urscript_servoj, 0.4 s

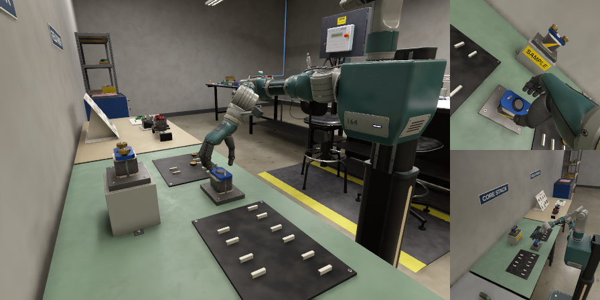R joints 73 77 -78 134 51 -70 63, 452 -225 98, 0 0 -100, 100 0 0, 59, tips 15 9 125, 21 83 126, 4 83 125, -13 84 122, -28 84 110. Torso joints 691. Base. Camera 781 460 390, -43 -85 -31, -89 46 -3
servoj([1.2777, 1.3427, -1.3691, 2.3360, 0.8980, -1.2216, 1.0952])
rq_move(100)
set_thumb([0.015, 0.009, 0.125])
set_index([0.021, 0.083, 0.126])
set_middle([0.004, 0.083, 0.125])
set_ring([-0.013, 0.084, 0.122])
set_little([-0.028, 0.084, 0.110])
set_torso([0.691])
set_base([0.000, 0.000, 0.0000])

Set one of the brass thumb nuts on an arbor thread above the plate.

servoj([1.3292, 1.3418, -1.3187, 2.3401, 0.9878, -1.2793, 1.0604])
rq_move(69)
set_thumb([0.015, 0.004, 0.125])
set_index([0.021, 0.089, 0.126])
set_middle([0.004, 0.089, 0.125])
set_ring([-0.013, 0.090, 0.121])
set_little([-0.028, 0.092, 0.108])
